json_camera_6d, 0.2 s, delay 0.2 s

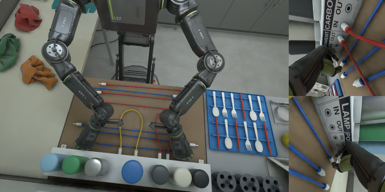R -292 215 747, -67 25 70, -8 91 -40, 9, tips 15 30 124, 15 65 126, 7 44 74, -10 41 66, -21 39 60. L 198 263 743, 61 37 70, 10 -91 40, 9, tips 15 -30 124, 15 -65 126, 7 -43 74, -10 -40 66, -22 -39 60. Base. Camera 810, 3 -40 -92
{"right": {"position": [-0.292, 0.215, 0.747], "rotation": [0.738, 0.326, 0.590, -0.082, 0.912, -0.401], "gripper": 0.009, "thumb": [0.015, 0.030, 0.124], "index": [0.015, 0.065, 0.126], "middle": [0.007, 0.044, 0.074], "ring": [-0.010, 0.041, 0.066], "little": [-0.021, 0.039, 0.060]}, "left": {"position": [0.198, 0.263, 0.743], "rotation": [-0.785, 0.169, 0.596, 0.105, -0.912, 0.397], "gripper": 0.009, "thumb": [0.015, -0.030, 0.124], "index": [0.015, -0.065, 0.126], "middle": [0.007, -0.043, 0.074], "ring": [-0.010, -0.040, 0.066], "little": [-0.022, -0.039, 0.060]}, "base": [0.000, 0.000, 0.000]}

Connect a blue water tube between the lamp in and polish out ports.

{"right": {"position": [-0.293, 0.223, 0.763], "rotation": [0.736, 0.331, 0.590, -0.089, 0.912, -0.400], "gripper": 0.010, "thumb": [0.015, 0.030, 0.125], "index": [0.015, 0.065, 0.126], "middle": [0.007, 0.044, 0.073], "ring": [-0.010, 0.041, 0.066], "little": [-0.021, 0.039, 0.060]}, "left": {"position": [0.198, 0.268, 0.758], "rotation": [-0.785, 0.175, 0.594, 0.100, -0.911, 0.400], "gripper": 0.009, "thumb": [0.016, -0.030, 0.124], "index": [0.015, -0.065, 0.126], "middle": [0.006, -0.043, 0.074], "ring": [-0.010, -0.040, 0.066], "little": [-0.021, -0.039, 0.059]}, "base": [0.000, 0.000, 0.000]}
